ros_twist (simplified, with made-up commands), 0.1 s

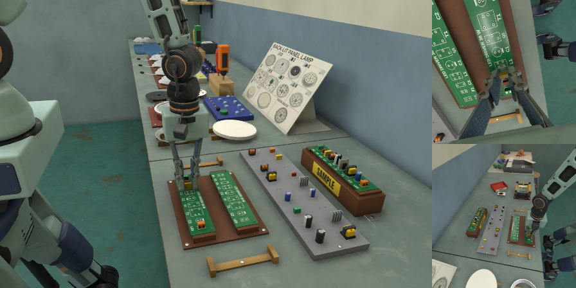R 374 64 42, 0 0 -100, -100 -4 0, 17. Base. Camera 304 -591 467, 18 88 -45, 98 -20 0

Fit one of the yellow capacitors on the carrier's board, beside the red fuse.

twist: {linear: {x: 0.000, y: 0.000, z: 0.000}, angular: {x: 0.00, y: 0.00, z: 0.00}}
gripper: {position: 0.033}
cmd_vel: {linear: {x: 0.000, y: 0.000}, angular: {z: 0.00}}
